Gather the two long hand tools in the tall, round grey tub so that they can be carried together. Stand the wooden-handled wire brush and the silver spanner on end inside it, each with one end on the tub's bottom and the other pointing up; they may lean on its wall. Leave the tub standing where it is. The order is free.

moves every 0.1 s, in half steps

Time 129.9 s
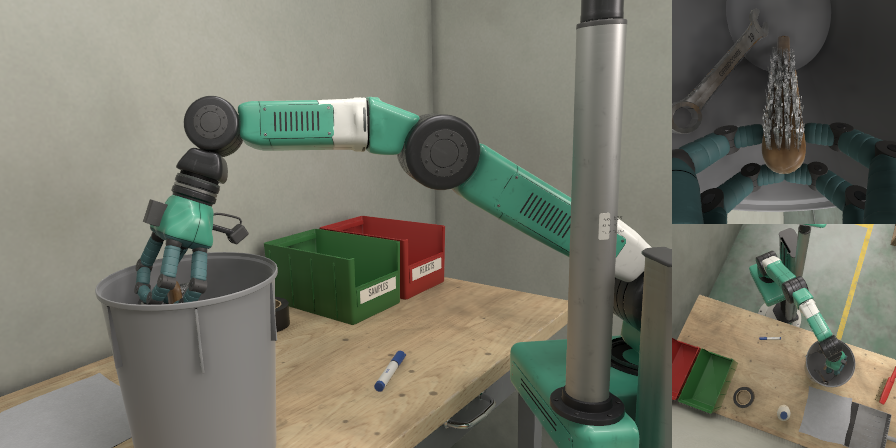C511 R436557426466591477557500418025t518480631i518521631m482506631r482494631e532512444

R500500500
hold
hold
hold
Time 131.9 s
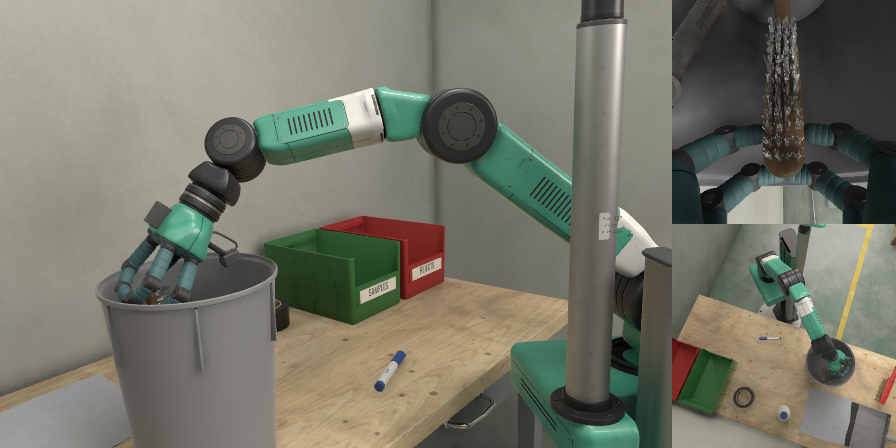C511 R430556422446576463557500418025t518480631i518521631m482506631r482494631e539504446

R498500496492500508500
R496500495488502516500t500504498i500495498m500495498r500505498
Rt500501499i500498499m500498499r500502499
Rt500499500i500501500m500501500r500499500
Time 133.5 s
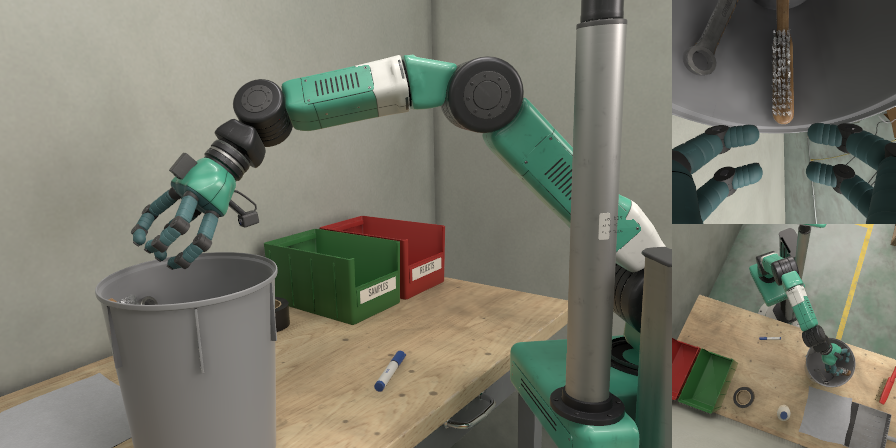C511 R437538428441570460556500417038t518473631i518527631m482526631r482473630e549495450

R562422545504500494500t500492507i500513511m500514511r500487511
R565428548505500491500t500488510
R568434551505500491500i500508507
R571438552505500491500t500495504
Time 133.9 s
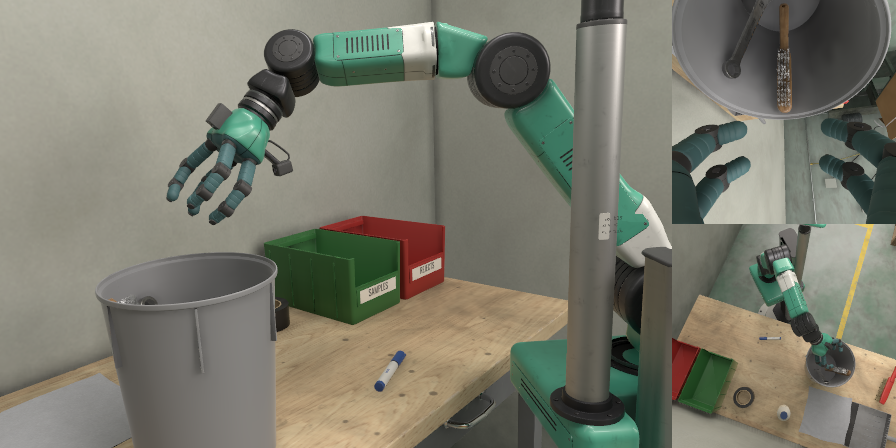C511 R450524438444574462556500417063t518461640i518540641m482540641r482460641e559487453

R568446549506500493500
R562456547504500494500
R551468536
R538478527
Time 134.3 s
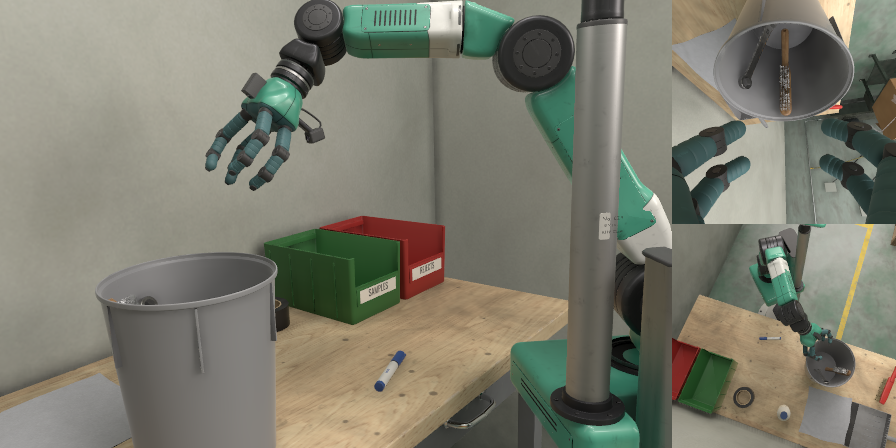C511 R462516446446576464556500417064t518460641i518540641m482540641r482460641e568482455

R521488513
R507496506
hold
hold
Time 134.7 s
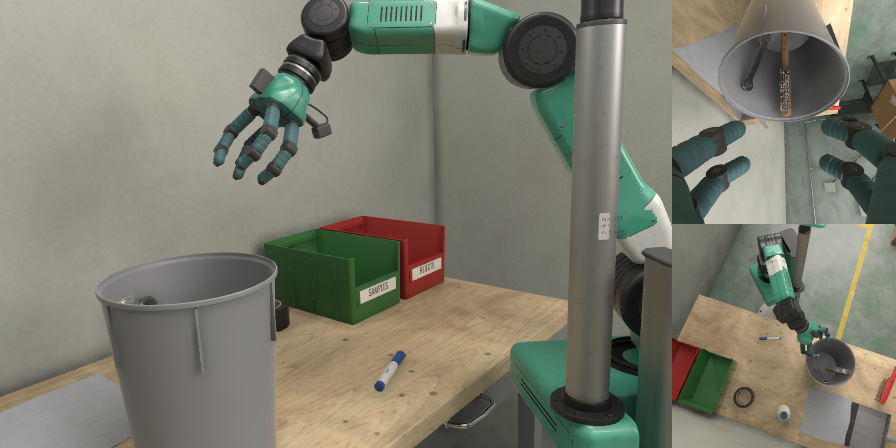C511 R464515447447576464556500417064t518460641i518540641m482540641r482460641e571481456

hold
hold
hold
hold
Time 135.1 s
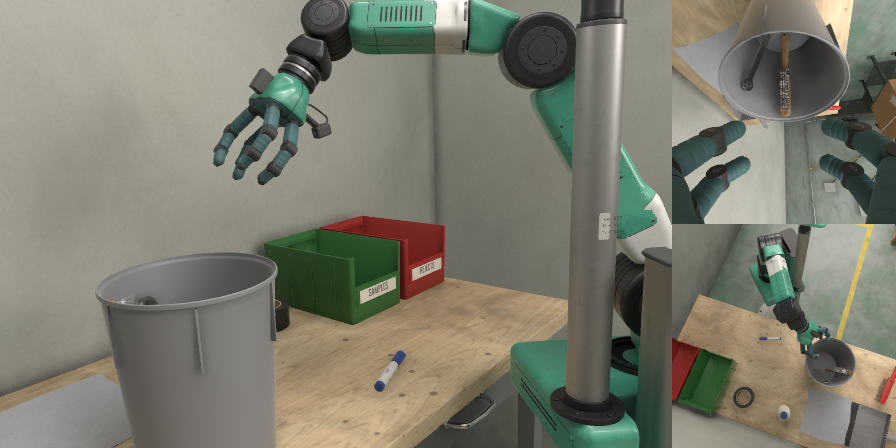C511 R464515447447576464556500417064t518460641i518540641m482540641r482460641e570481455

hold
hold
hold
hold
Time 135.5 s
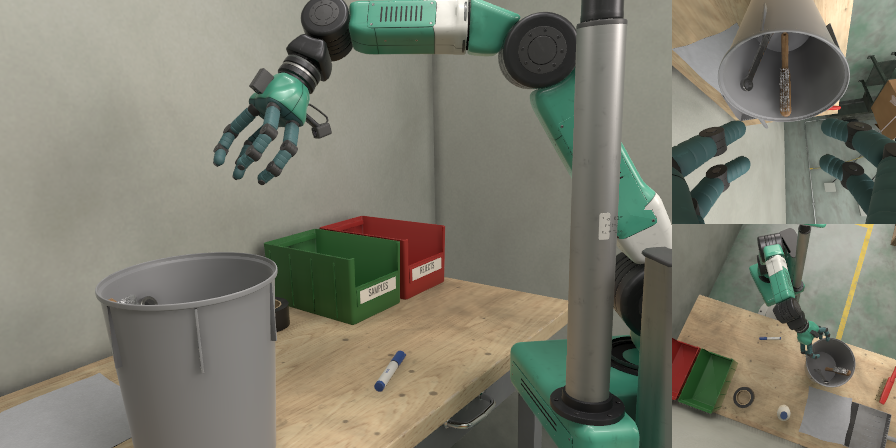C511 R464515447447576464556500417064t518460641i518540641m482540641r482460641e570481455

done
